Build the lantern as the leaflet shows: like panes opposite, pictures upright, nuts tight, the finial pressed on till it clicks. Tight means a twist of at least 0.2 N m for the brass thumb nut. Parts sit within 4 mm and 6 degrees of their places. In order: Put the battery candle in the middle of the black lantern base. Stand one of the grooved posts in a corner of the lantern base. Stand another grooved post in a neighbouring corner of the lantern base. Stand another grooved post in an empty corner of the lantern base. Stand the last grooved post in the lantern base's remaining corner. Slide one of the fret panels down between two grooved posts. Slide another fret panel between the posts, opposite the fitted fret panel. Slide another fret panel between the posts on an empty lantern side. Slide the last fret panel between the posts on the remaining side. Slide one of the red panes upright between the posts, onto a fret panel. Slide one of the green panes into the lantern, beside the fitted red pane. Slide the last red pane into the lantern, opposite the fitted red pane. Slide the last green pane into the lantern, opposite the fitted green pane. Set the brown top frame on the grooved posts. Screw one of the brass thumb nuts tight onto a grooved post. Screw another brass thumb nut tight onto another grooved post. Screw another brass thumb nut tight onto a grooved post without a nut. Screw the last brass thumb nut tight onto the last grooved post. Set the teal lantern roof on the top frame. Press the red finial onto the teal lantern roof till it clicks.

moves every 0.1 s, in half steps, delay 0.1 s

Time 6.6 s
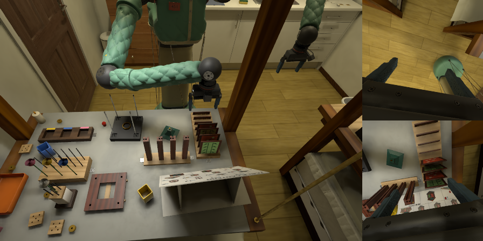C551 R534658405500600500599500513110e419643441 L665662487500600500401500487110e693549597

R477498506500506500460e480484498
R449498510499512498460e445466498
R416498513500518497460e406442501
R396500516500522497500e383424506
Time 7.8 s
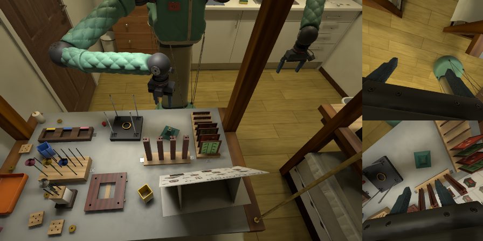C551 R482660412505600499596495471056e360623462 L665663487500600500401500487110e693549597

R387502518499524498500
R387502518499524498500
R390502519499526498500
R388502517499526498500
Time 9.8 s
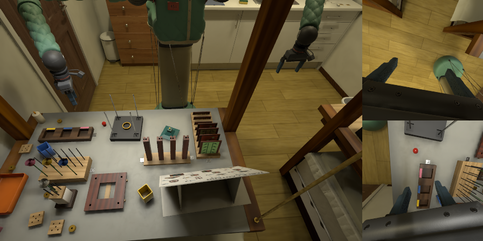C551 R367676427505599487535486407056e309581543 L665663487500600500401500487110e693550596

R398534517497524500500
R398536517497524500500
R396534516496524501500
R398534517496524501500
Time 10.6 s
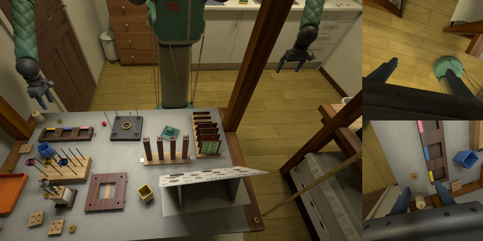C551 R323692433501598482501482402056e309574552 L665662487500600500401500487110e694550596

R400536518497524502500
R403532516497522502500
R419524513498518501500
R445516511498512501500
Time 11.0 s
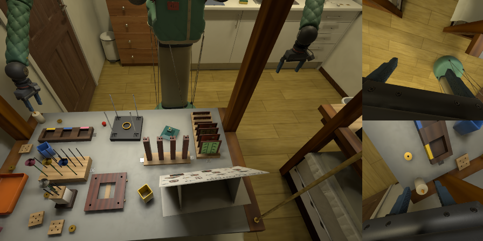C551 R301699436497598480485480403056e309574551 L665662487500600500401500487110e694551596

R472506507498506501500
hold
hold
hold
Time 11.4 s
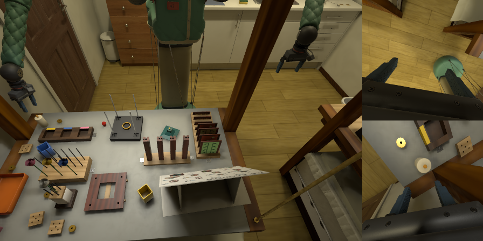C551 R296701437496598480481479404056e309575551 L665662487500600500401500487110e694551596

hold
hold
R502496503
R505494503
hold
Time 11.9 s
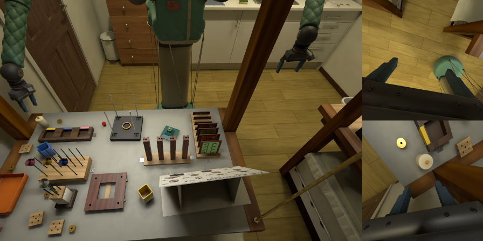C551 R296701437496598480481479404056e309574551 L665662487500600500401500487110e694551596

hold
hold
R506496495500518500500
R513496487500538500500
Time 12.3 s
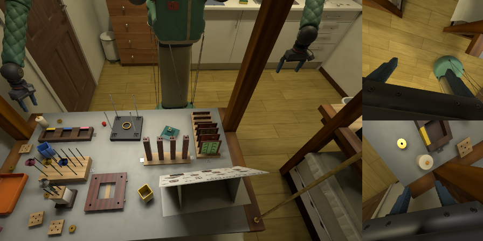C551 R297701437495598480477479405056e309575551 L665662487500600500401500487110e694551596

R521498478500558500500
R527498473500570500500
R530498471500578500500
R529498472498578501500
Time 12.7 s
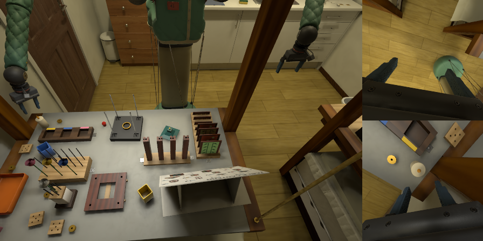C551 R302701431487598485435480427056e309579546 L665662487500600500401500487110e694551596

R524498479498564501500
R517498486500546500500
R509496495500524500500
hold
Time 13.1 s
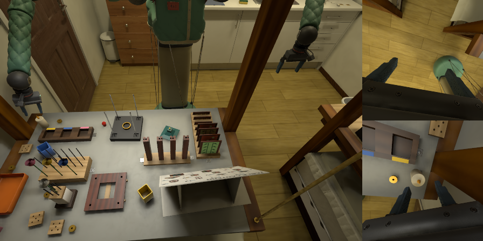C551 R305701427482598490414479453056e310584542 L665662487500600500401500487110e693550596

hold
hold
R501516502
R504538502
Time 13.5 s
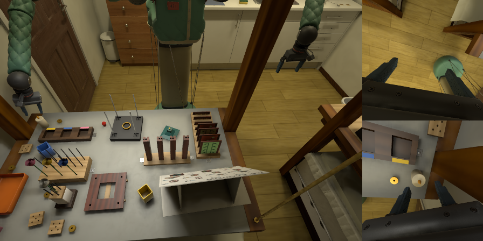C551 R305702427482598490414479454056e310584542 L665662487500600500401500487110e693550596

R504554502
R501556502
R501552502
R500542503
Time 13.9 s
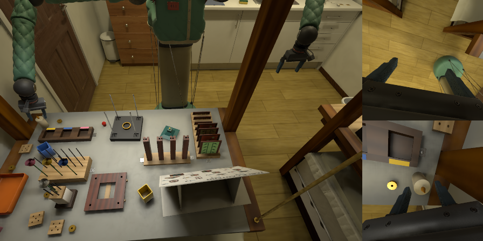C551 R306715427482598490414480453056e310590538 L665662487500600500401500487110e694550596

R500522503
hold
hold
hold
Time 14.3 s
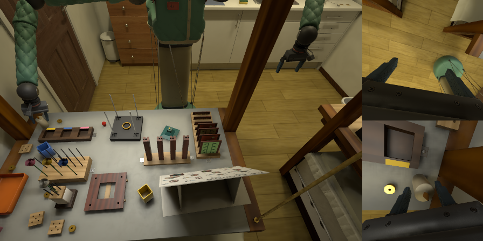C551 R306718427482598490414479453056e311592537 L665662487500600500401500487110e693550596

R501496502500500500465
hold
hold
hold
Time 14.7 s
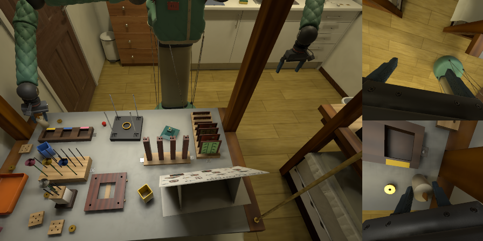C551 R306718427482598490414480453043e311592537 L665662487500600500401500487110e693550596

hold
hold
R500478503
R500454503
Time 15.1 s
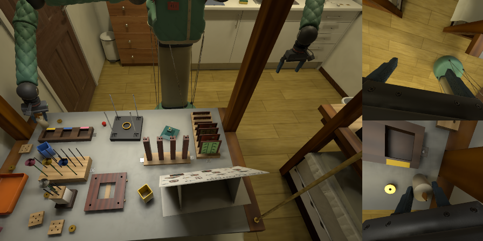C551 R306717427482598490414480453040e311591537 L665662487500600500401500487110e694550596

R501426502
R506404501
R522396503
R544402501500502500500
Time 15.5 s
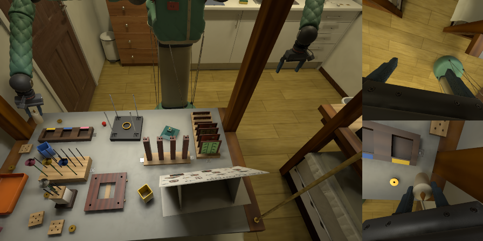C551 R307700427482598490414479454039e310583543 L665662487500600500401500487110e693550596

R570414498500506500500e497490515
R587432497500506500500
R600444497500506500500
R601450499500508500500
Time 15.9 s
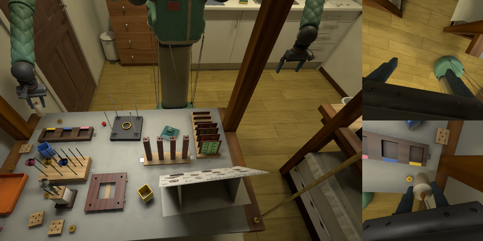C551 R324684427481598490412479457039e309580545 L665662487500600500401500487110e693551596

R604452499500508500500
R604452499502506499500
R604452499502506499500
R603452498500508500500
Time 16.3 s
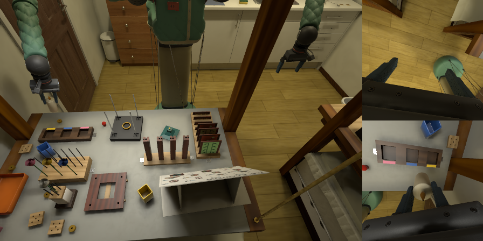C551 R346675427481598492410479462039e310582542 L665662487500600500401500487110e693551596

R603452498500508500500
R604452499500506500500
R601452499500506500500 L500498503
R604452499500508500500
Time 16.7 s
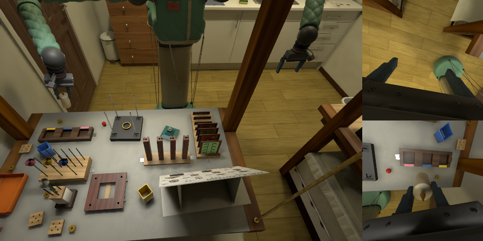C551 R367665426480598492408479466039e311588535 L665663487500600500401500487110e693550596

R603454498502508499500
R601456499502506499500
R601456499500506500500e523540426
R606460498500508500500
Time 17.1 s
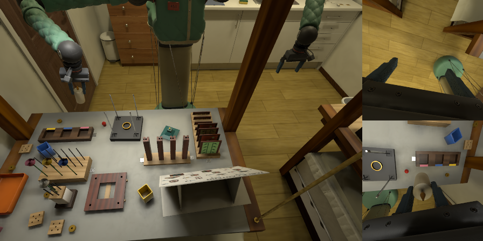C551 R389656426480598494407479471039e315597522 L665663487500600500401500487110e693550596

R606470498500508500500
R611482499500506500500
R611492499500506500500
R606502498500508500500
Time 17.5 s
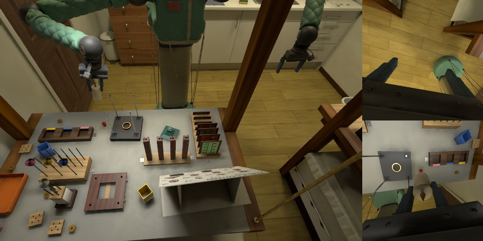C551 R412652425479598495405479476039e323607504 L665663487500600500401500487110e693550596

R594522499500508500500
R580542501
R551566503499502498500
R520582502499502498500
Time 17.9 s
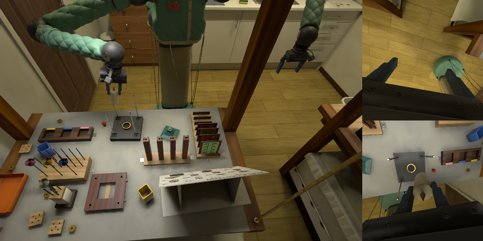C551 R429661425479598496404479480039e332618492 L665663487500600500401500487110e693550596

R500590503e508528501
R497590502
R498588501
R500590500
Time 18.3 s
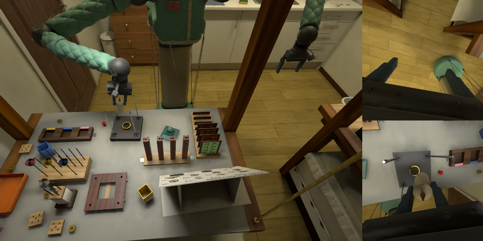C551 R430680425479598496404479480039e333623493 L665663487500600500401500487110e693550596

R498590501
R497584502
R497572502
R497556502
